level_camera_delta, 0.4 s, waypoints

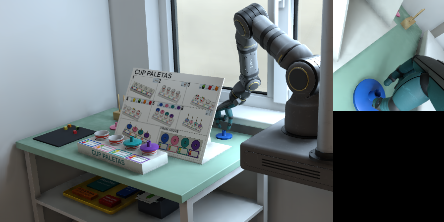R 188 596 1732, 0 100 0, -79 1 62, 15, tips 13 20 105, 13 59 105, 5 37 62. Base. Camera 640, -2 29 96, 100 6 0

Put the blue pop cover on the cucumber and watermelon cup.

R499520500501500501499t500501500i500500500m500500500 B500500500
